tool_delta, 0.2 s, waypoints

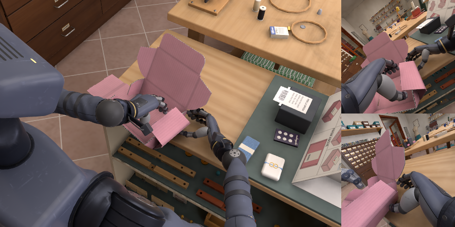R 79 959 718, -84 39 39, 35 -16 92, 61, tips 15 9 125, 21 85 126, 4 85 125, -13 85 121, -27 87 109. L -24 887 671, 22 97 14, -57 24 -79, 69, tips 14 -5 124, 21 -89 126, 4 -89 125, -13 -90 121, -28 -91 108. Base. Camera 1800, 2 78 62, 100 -3 0

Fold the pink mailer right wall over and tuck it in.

R500510504519502490499t500501500i500500500m500499500r500500500 L480527506523504504501t500501500i500500500m500500500r500500500l500500500 B500500500
